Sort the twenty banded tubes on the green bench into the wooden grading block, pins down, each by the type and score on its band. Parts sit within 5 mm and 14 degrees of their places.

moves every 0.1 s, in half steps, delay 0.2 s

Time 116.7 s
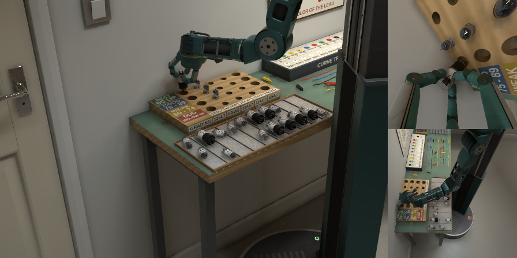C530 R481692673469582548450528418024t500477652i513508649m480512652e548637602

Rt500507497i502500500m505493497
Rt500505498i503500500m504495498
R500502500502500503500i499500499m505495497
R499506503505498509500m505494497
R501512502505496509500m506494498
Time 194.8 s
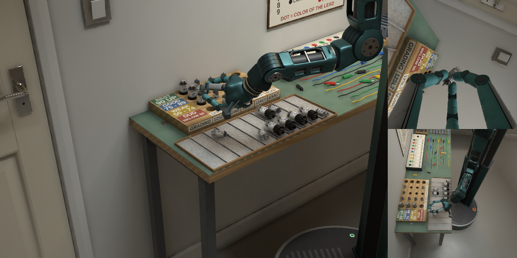C530 R499677612419520556491403521015t500481652i509505650m484509652e608639599

R489502570553470463500
R494504571550472460500
R497508572548474456500
R501512574546474453500
R506512576543476448500
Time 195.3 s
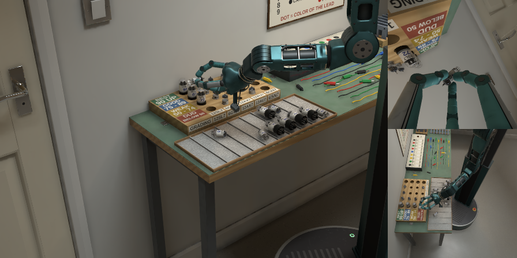C530 R496678632411523539461416461015t500481652i509505650m484509652e605639596

R512514577539478446500
R516516579536478443500
R520518579532480441500
R526516580531482439500
R532518579527482437500
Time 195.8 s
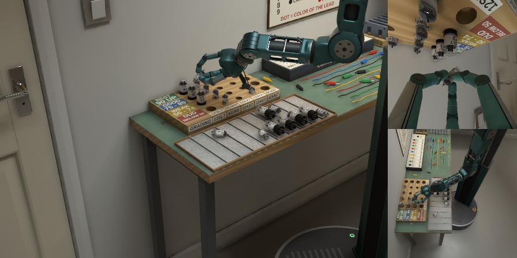C530 R498683653421552533444462426015t500481652i509505650m484509652e597639597

R537518580522484433500
R542522580519486432500
R542526577515488432500
R534536556510492447500
R519544528505496474500
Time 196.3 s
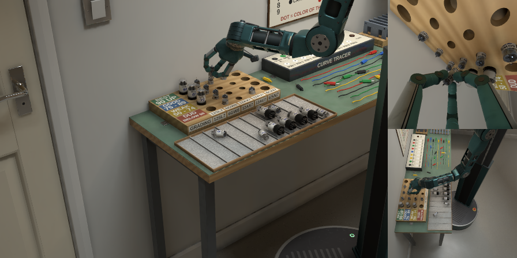C530 R509689675457582538450513414015t500481652i509505650m484509652e584637605

R507540507502500492500
R502522499t500504498i501500500m506497497
R499508498t500503499i502501501m505498498
Rm505498498
Ri502501501m505498498
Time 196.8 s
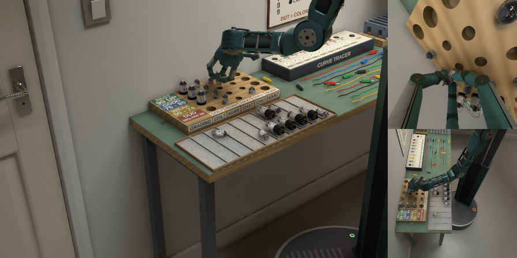C530 R513698681471587540455525414015t500481652i509505650m484509652e576635610

Rm505498498
hold
R501506497503500501500
R501514495505500501500
R501518495505500501500
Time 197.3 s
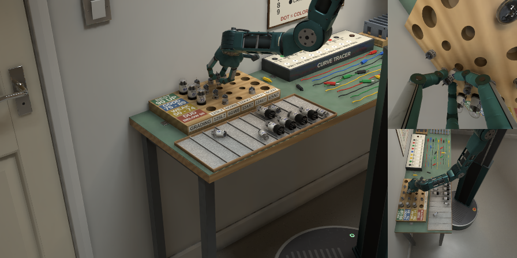C530 R513698681471587540455524414017t500481653i511507651m484509652e576635610

R501514497
R499508503
R498504504
R499504503
R499506498
